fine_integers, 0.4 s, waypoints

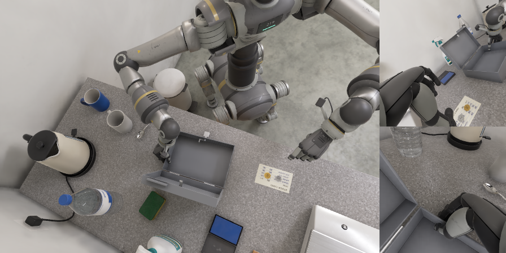R 439 -540 928, 51 5 -86, -51 -79 -35, 0, tips 14 32 104, 19 43 105, 3 45 105, -10 44 101, -23 40 91. L 618 -115 1081, -4 -35 -93, -38 87 -31, 32, tips 13 -9 92, 13 -70 93, 5 -36 62, -9 -34 56, -18 -33 50. Camera 710 -380 1861, -37 -2 -93, 36 92 -16
43889,-54009,92786,-26861,9053,-7183,0,1367,3204,10383,1904,4304,10547,325,4502,10499,-1038,4421,10064,-2270,4012,9134,61817,-11515,108102,5717,-29319,5254,3205,1290,-865,9188,1307,-7011,9269,511,-3650,6197,-861,-3411,5564,-1804,-3297,4998

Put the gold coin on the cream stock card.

43865,-53946,92444,-26587,9037,-7375,324,1373,2981,10329,1813,4544,10506,341,4688,10593,-1044,4632,10084,-2302,4163,9159,61821,-11525,108149,5720,-29234,5069,3217,1293,-842,9192,1309,-7027,9271,513,-3653,6158,-867,-3388,5496,-1737,-3337,4943
